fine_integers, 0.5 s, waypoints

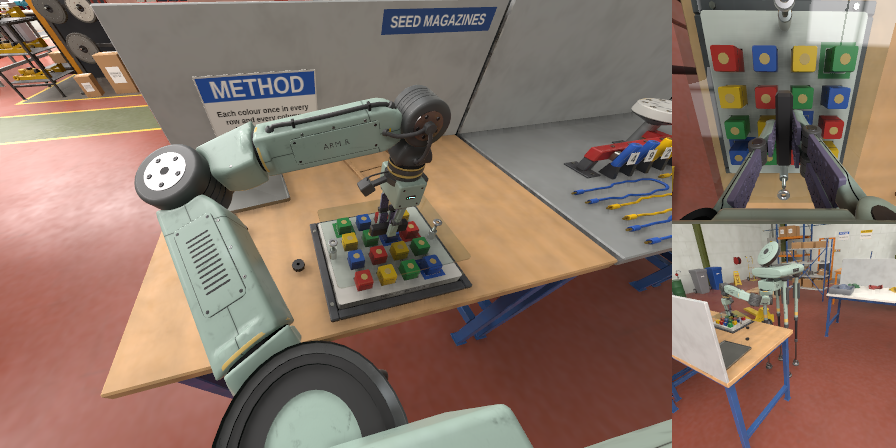R 547 -210 114, 1 0 -100, 100 3 1, 18. Base. Camera 232 -16 498, 66 -14 -74, -21 -98 0
54734,-21038,11444,21845,22504,111,1778,0,0,0

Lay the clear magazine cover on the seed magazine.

54863,-21076,11462,21868,22533,69,748,257,-39,-1
